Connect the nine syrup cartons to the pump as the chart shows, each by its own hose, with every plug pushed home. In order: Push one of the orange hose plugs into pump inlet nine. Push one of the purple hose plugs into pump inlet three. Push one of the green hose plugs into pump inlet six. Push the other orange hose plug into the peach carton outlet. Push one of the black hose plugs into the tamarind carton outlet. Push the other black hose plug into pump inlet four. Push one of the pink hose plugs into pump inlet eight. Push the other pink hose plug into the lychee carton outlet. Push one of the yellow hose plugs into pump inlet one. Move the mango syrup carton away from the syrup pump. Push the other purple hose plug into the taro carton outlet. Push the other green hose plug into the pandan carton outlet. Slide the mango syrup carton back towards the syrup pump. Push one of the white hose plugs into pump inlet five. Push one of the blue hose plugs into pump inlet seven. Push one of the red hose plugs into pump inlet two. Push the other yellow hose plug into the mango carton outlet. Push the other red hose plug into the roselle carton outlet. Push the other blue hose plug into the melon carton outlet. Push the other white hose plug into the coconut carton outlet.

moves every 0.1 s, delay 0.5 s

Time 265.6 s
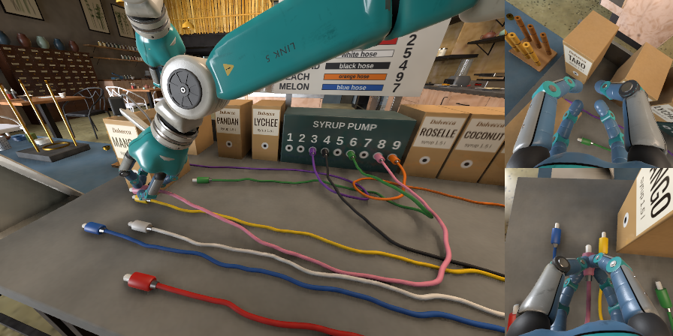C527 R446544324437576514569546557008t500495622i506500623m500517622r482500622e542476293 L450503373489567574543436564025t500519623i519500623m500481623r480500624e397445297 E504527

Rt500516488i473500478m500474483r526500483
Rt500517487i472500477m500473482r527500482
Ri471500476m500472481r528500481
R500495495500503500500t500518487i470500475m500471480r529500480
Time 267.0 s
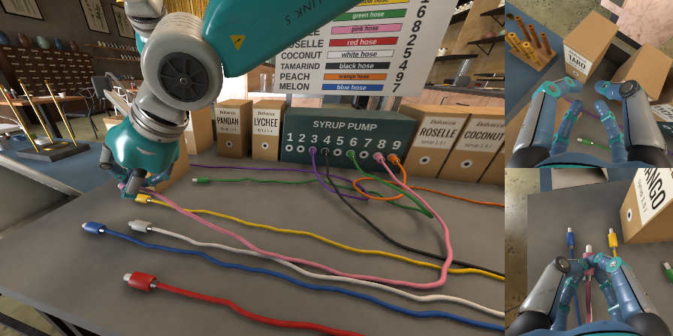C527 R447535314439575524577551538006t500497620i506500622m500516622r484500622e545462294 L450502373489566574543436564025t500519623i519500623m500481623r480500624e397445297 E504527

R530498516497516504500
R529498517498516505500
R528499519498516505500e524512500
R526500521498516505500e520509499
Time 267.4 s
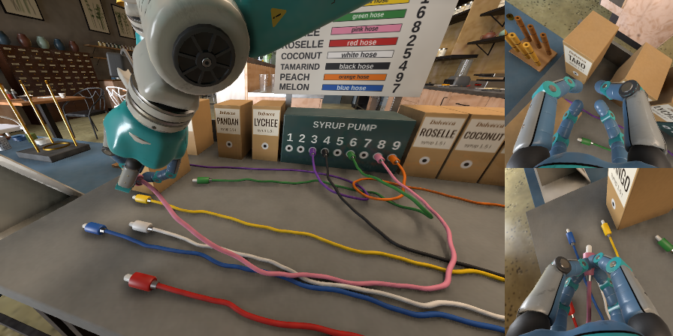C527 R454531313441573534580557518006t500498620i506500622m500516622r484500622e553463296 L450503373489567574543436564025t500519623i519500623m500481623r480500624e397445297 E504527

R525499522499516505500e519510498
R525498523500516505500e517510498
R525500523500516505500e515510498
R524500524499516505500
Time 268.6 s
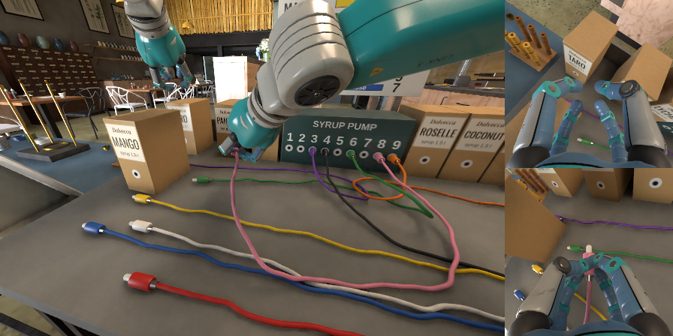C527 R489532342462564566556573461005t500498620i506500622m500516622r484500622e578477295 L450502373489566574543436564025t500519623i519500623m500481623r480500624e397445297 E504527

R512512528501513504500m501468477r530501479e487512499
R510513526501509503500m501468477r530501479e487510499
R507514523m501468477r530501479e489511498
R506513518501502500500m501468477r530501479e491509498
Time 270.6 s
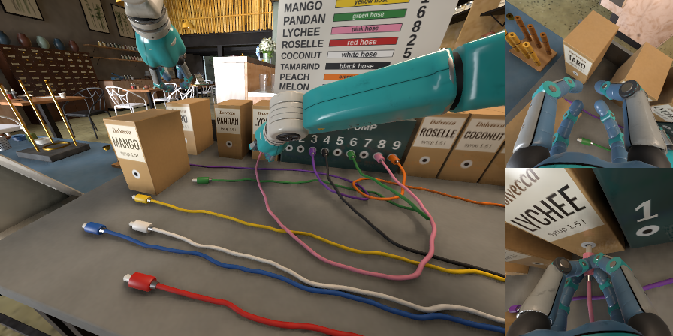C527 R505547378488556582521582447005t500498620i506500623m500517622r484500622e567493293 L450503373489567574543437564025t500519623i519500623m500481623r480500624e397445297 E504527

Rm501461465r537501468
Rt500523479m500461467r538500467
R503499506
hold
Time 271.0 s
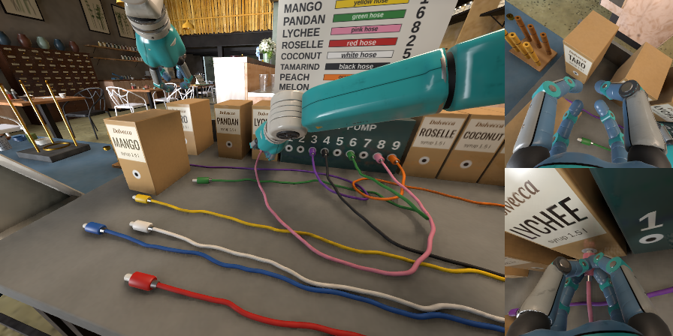C527 R505547381488557582521582446005t500498620i506500623m500517622r484500622e565493294 L450503373489566574543436564025t500519623i519500623m500481623r480500624e397445297 E504527

Rt500516487i471500476m500471481r528500481
R503499505t500504498i492500496m500492497r508500497
R502499503t500499500i501500500m500501500r499500500
R502499501t500498500i502500500m500502500r498500500
R501499500t500497499i502500499m500503500r497500500
R500499499t500493500i505500499m500504500r495500500
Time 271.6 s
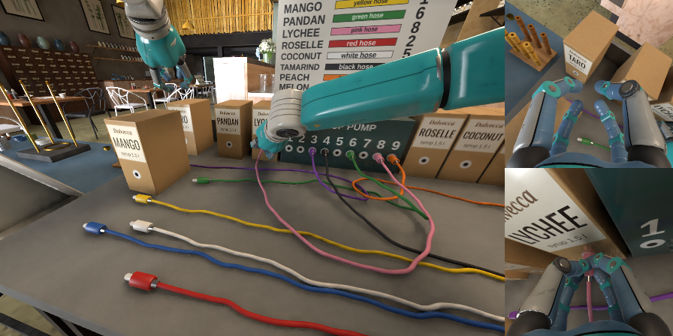C527 R506546382488557581521582446005t500498620i506500622m500517622r484500622e564493294 L450503373489566574543436564025t500519623i519500623m500481623r480500624e397445298 E504527

R499499497t500489501i509500499m500507500r493500500
R499499494t500490502i508500500r493500500
R498497490t500493502m500502501r497500501
R496495485i503500501m500497501r502500501
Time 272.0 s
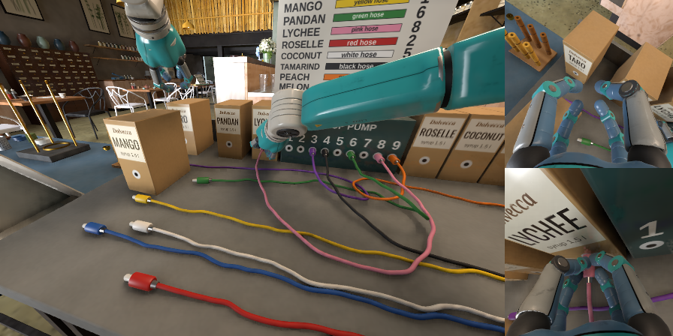C527 R506546382489557582521582446012t500495621i510500623m500520622r481500622e564493293 L450503373489567574543436564025t500519623i519500623m500481623r480500624e397445297 E504527

R495491481t500498501m500494501r505500501
R494484477m500494500r507500500e512490502
R494481477r505500500
R496488485t500499500
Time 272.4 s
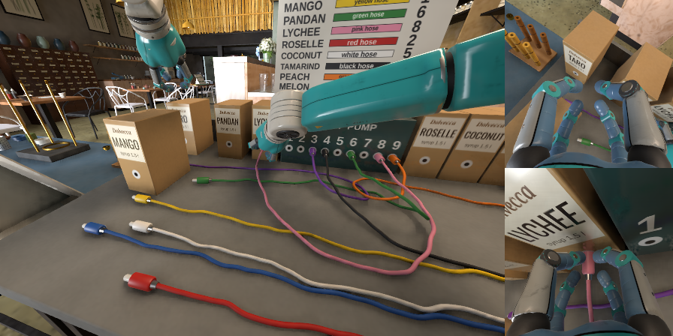C527 R506546380489556582521582446028t500484622i517500623m500525622r474500622e565493293 L450503373489567574543437564025t500519623i519500623m500481623r480500624e397445297 E504527

R499496495
hold
hold
E495501
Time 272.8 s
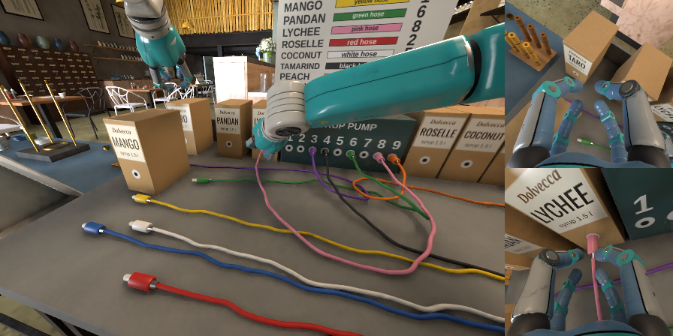C527 R503541371489556582521582447025t500482623i519500623m500520623r480500623e570489294 L450502373489567574543437564025t500519623i519500623m500481623r480500624e397445297 E504527

E476504
R500498499 E445508
E416511
E402513
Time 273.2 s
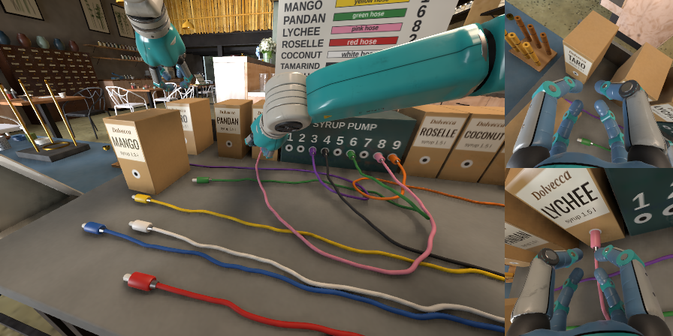C527 R503540370489556582521582446025t500481623i519500623m500519623r481500623e571489294 L450502373489567574543436564025t500519623i519500623m500481623r480500624e397445297 E504527

E409512
E436509
hold
hold
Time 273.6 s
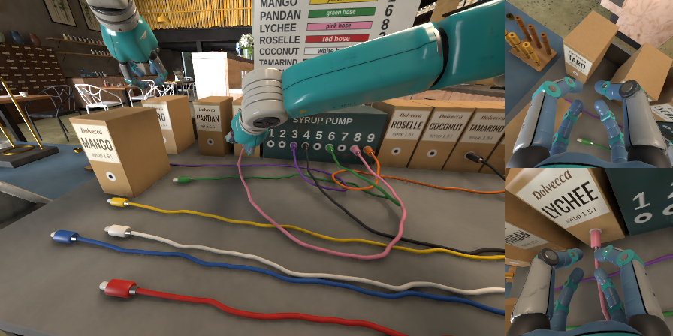C529 R484540369478557580528582450025t500481623i519500623m500519623r481500623e561489304 L432502365479567572534436569025t500519623i519500623m500481623r480500624e389444283 E497529

hold
hold
hold
hold
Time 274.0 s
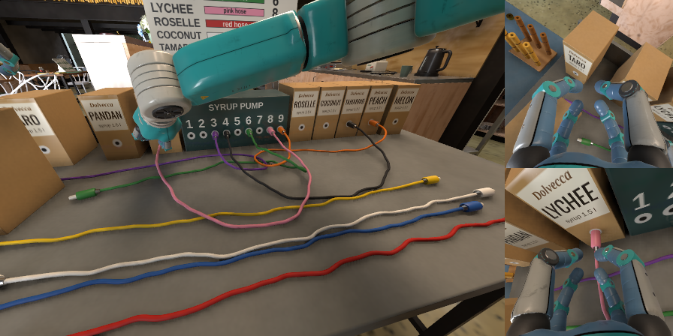C531 R435539356451556566544582463025t500481623i519500623m500519623r481500623e531488323 L387501333454567559507436577025t500519623i519500623m500481623r480500624e377443241 E475531

R512493498500503499500t500498500i502500500m500502500r498500500
R526488496500507497500t500496500i505500500m500504500r496500500
R539488495499511496500i504500500
R547492494498513496500
R551496493498514495500e524494509
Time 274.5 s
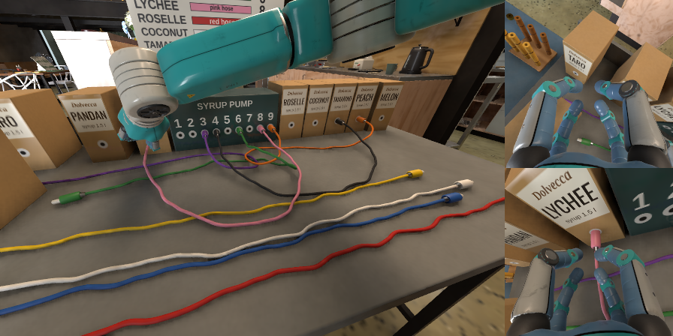C532 R433539355450556565545582464025t500481623i519500623m500519623r481500623e529488324 L386501332453567558506436577025t500519623i519500623m500481623r480500624e377443239 E474532

R552498493498514494500e522495507
R552499493497514495500e523497506
R552500494497514495500e524499505
R552499494498514495500e523498504
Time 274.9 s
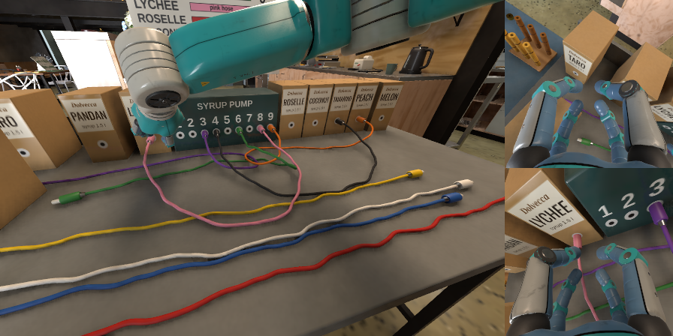C532 R448535354462560571543579456032t500477623i523500623m500523623r477500623e538485328 L386501332453567558506436577025t500519623i519500623m500481623r480500624e377443239 E474532

R552499494498514495500e524496504
R552500493497514494500e520486504
R552499493497514494500e518476504
R552498494497514495500e518473503
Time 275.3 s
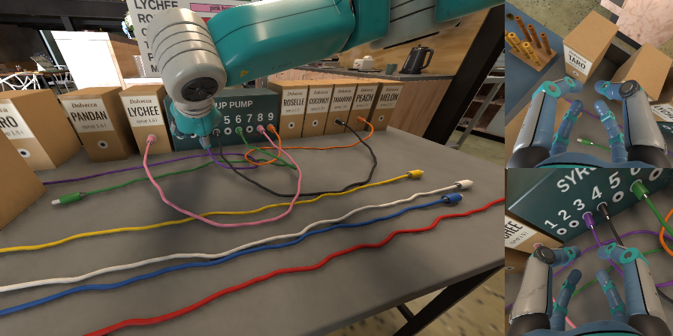C532 R472535351482564574539574445033t500477623i523500623m500523623r477500623e549483331 L386501332453567558506437577025t500519623i519500623m500481623r480500624e377443239 E474532

R552499494497514496500e520479501
R552499494496514496500e527487500
R552498494495514496500
R552498494495514496500
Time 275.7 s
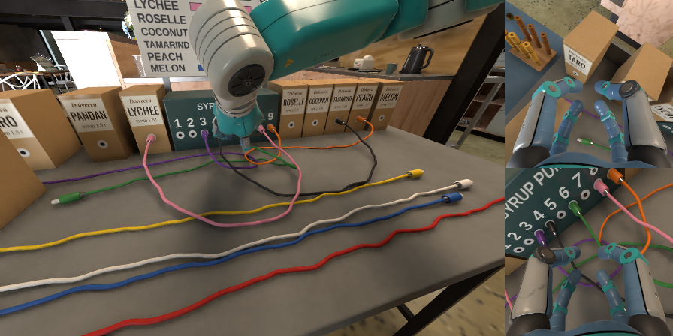C532 R492535349500567574533570436033t500477623i523500623m500523623r477500623e556480332 L386501332453567558506437577025t500519623i519500623m500481623r480500624e377444239 E474532

R551498495496514497500
R551499494495514497500
R552498494495514497500
R552498494495514497500e536488488
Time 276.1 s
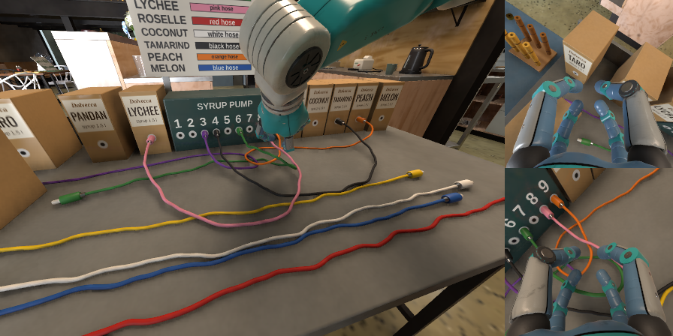C532 R518535346521571567521564426033t500477623i523500623m500523623r477500623e570470333 L386501332453567558506437577025t500519623i519500623m500481623r480500624e377443239 E474532

R552498495496514497500
R552498495496513497500
R552501494495514497500
R549507495495514498500
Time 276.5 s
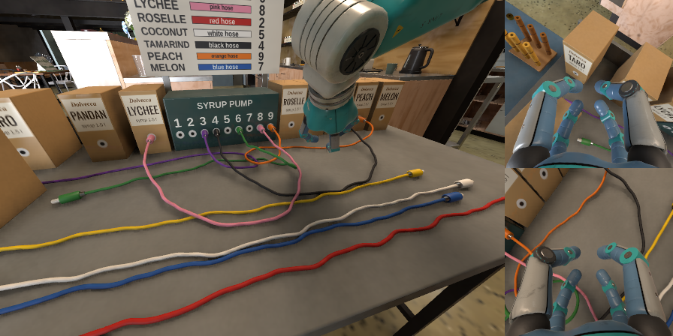C532 R538535343536574557510558419033t500477623i523500623m500523623r477500623e582469330 L386501332453567558506436577025t500519623i519500623m500481623r480500624e377443239 E474532

R546515496495514498500
R536520497495512498500
R523520497496510499500
R512512498
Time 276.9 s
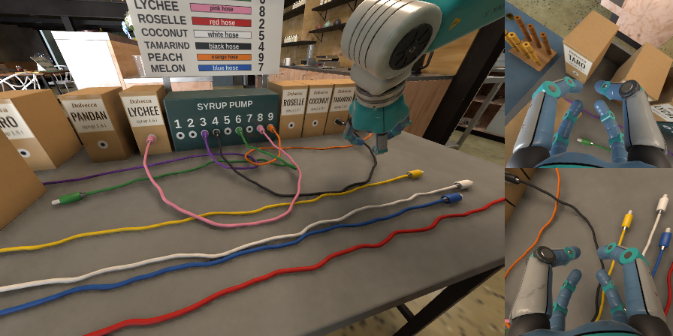C532 R564535341551575541492552415033t500477623i523500623m500523623r477500623e602464321 L386501332453567558506437577025t500519623i519500623m500481623r480500624e377444239 E474532

hold
R500499499500500500500
hold
R501499500500501500500
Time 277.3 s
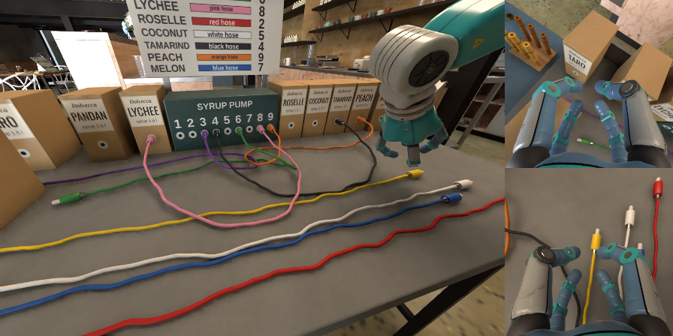C532 R579543339559576527479546414033t500477623i523500623m500523623r477500623e609464316 L386501332453567558506436577025t500519623i519500623m500481623r480500624e377444240 E474532

R509503503500503500500
R517508505500505500500
R519510505500506500500
R517510505500505500500
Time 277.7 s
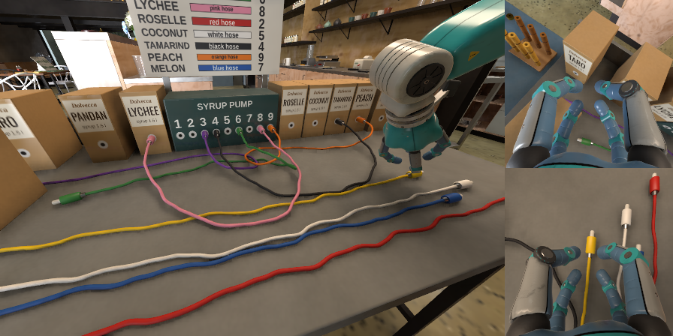C532 R581545339559577524477545414033t500477623i523500623m500523623r477500623e610466316 L386501332453567558506436577025t500519623i519500623m500481623r480500624e377444240 E474532

R511510503500503500500
R505509501500502500500e496501503
R502509500e495504504
R500508500
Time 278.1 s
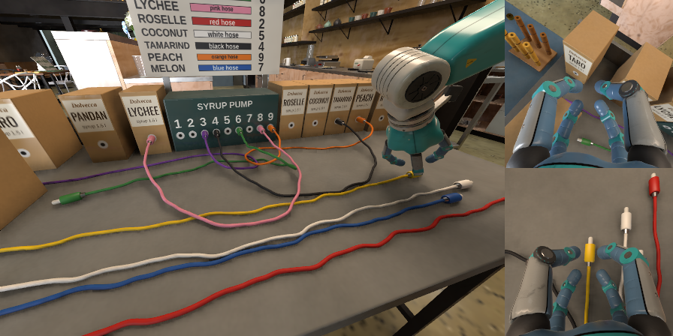C532 R586548340561577521472545415033t500477623i523500623m500523623r477500623e611466315 L386501332453567558506436577025t500519623i519500623m500481623r480500624e377444239 E474532

R500505499
hold
hold
Rm500502501r498500500
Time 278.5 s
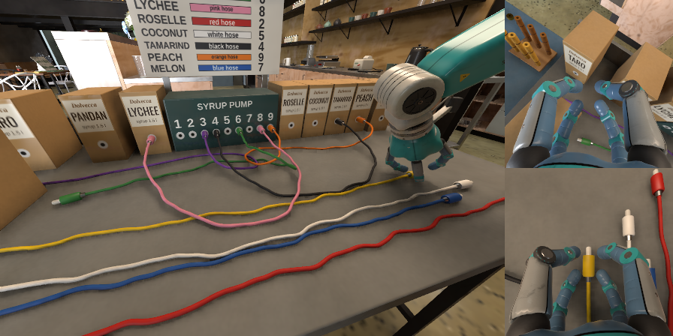C532 R590553341562577518468545417033t500477623i523500623m500523623r477500623e612467315 L386501332453566558506436577025t500519623i519500623m500481623r480500624e377444239 E474532

hold
Rm500503501r497500501
Rt500505500i494500500m500497501r503500501
hold
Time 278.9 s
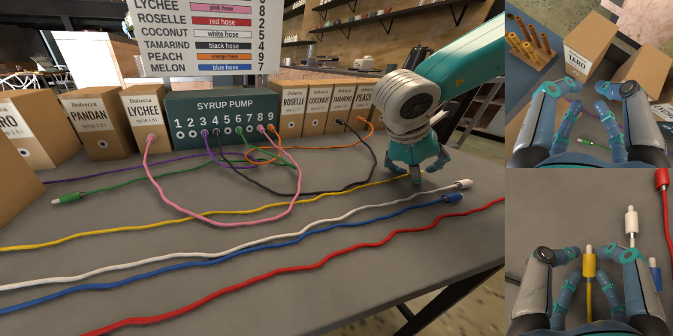C532 R590554341562577518468545417031t500477623i523500623m500522623r478500623e611468316 L386501332453566558506436577025t500519623i519500623m500481623r480500624e377443239 E474532

Rt500505500m500496500r504500500
Rt500505500i494500500m500501500r499500500
Rt500505500i494500500r499500500
Rt500505500i494500500
Rt500505500i494500499
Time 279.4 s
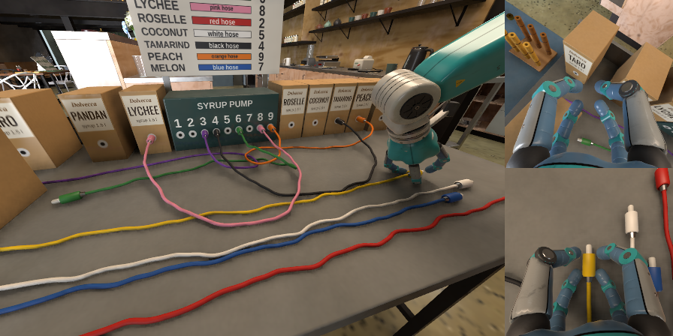C532 R589555341562577518468545417027t500479623i521500624m500520623r479500623e611468315 L386501332453567558506436577025t500519623i519500623m500481623r480500624e377443239 E474532

Rt500505500i494500499
Rt500505500i494500499
Ri499500500
R501497499t500511493i483500489m500483492r517500492
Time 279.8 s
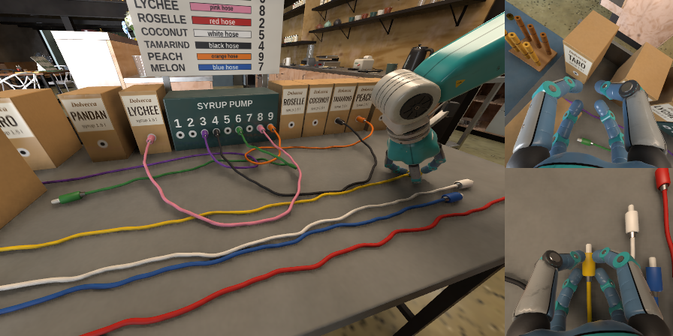C532 R589555341562577518468545417020t500486623i514500624m500519623r480500623e611468315 L386501332453567558506436577025t500519623i519500623m500481623r480500624e377443239 E474532

R501494499t500508495i487500492m500486494r514500494
R501489500t500504497i491500495m500490496r510500496
R500482500t500504497i492500495m500491496
R500477499t500505497i490500494m500489495r512500495
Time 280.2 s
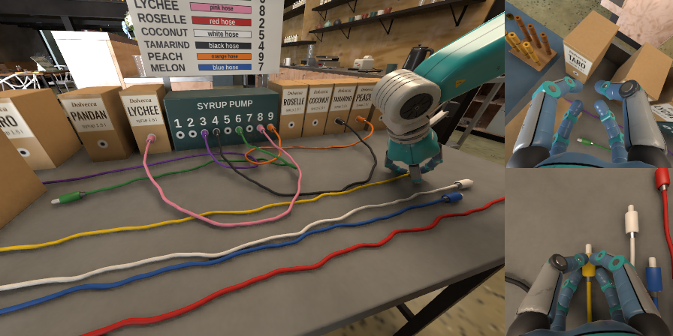C532 R590555341562577518468545417016t500491624i510500624m500520623r480500623e611468315 L386501332453567558506436577025t500519623i519500623m500481623r480500624e377443240 E474532

R501473499i489500494m500488495r513500494
R500477500t500506496i488500493m500487494r514500493
R500487499t500507495i487500492m500486493r516500492
Rt500508495i486500491m500485492r517500491
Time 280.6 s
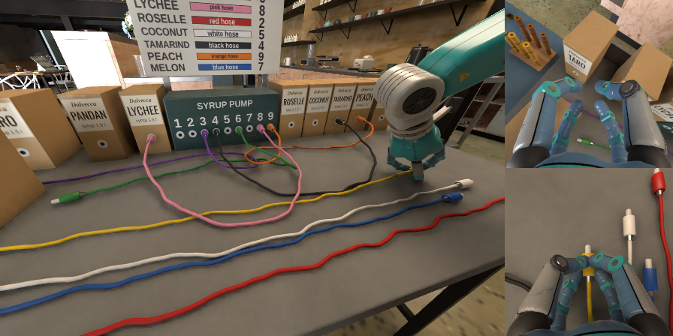C532 R590552341562577518468545417011t500493622i506500622m500518622r482500623e612467315 L386501332453567558506437577025t500519623i519500623m500481623r480500624e377443239 E474532

Rt500509495i485500490m500484491r518500491
Ri484500489m500483491r519500490
Rt500510494i483500488m500482490r520500489
Rt500511493i482500487m500481489r521500488
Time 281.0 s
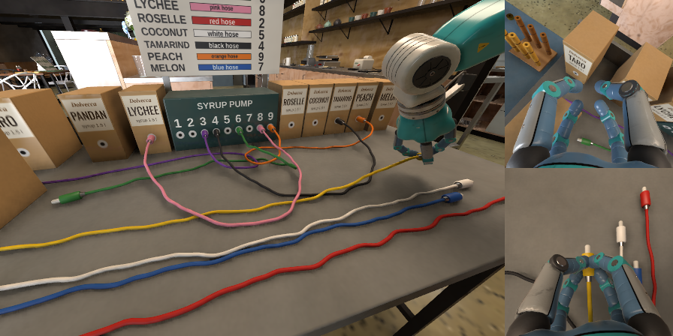C532 R590542341562577518468545417010t500494621i506500621m500517622r482500622e614462312 L386501332453566558506436577025t500519623i519500623m500481623r480500624e377443239 E474532

Rt500511492i481500486m500480488r522500487
Rt500512492i480500486m499479488r523500487
R499497500501499500500t500512491i479500484m499478487r524500485
R494486504501496500500t500513491i478500483m499477486r525500484
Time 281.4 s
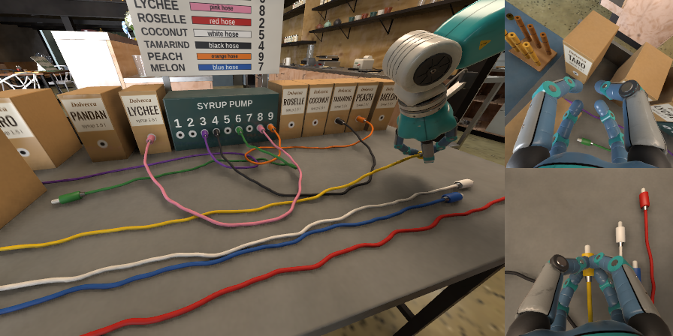C532 R590542341562577518468545417009t500494621i506500621m500517622r482500622e614462312 L386501332453567558506436577025t500519623i519500623m500481623r480500624e377443239 E474532

R487474509501493500500t500514490i477500482m499476485r526500483
R481464513502490499500i476500481m499475485r527500483
R476459515502487499500t500515489i475500480m499474484r528500482
R472459516502486500500i474500479m499474483r529500481e490485505
R468462515502486500500t500516488i474500478m499473482r530500480
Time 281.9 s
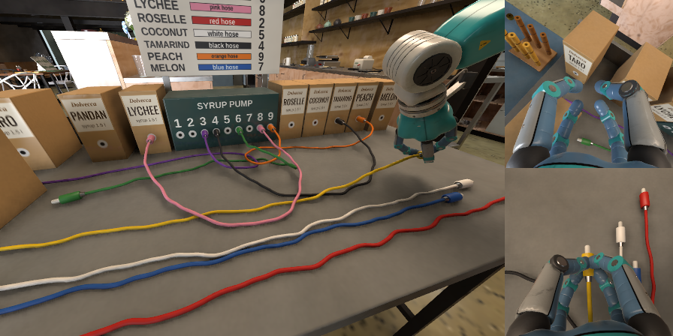C532 R589542341562577519469546417008t500495620i506500621m500516622r482500622e614462312 L386501332453567558506436577025t500519623i519500623m500481623r480500624e377443239 E474532

R463467514502486500500m499473482
R459472513502486499500m499473482
R456478512503486500500m499473482r529499480
R453483511503486500500m499473482r529499480
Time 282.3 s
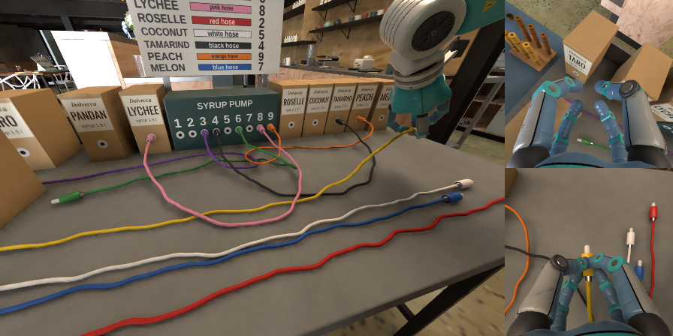C532 R581528347559576529481548414007t500495620i505500621m500516622r483500622e613458312 L386501332453567558506436577025t500519623i519500623m500481623r480500624e377443239 E474532

R451488509502486500500m499473482r529499480
R450491508502486501500m499473482r529499480
R450493507502486501500m499473482r529499480e466498514
R451495507502487501500m499474482r529499480
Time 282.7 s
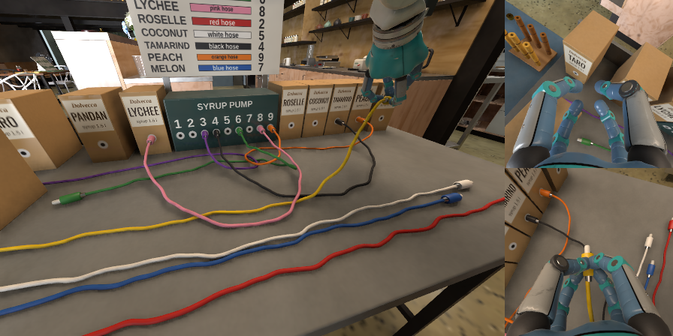C532 R565515354551574543500550413007t500496620i505500621m500516622r483500622e606454317 L386501332453567558506436577025t500519623i519500623m500481623r480500624e377444240 E474532

R450497506502487501500m499474482r529499480
R449499505503486501500m498474482r529499480
R450502504503486501500m498474482r529499480
R450505503502487501500m498474482r529499480
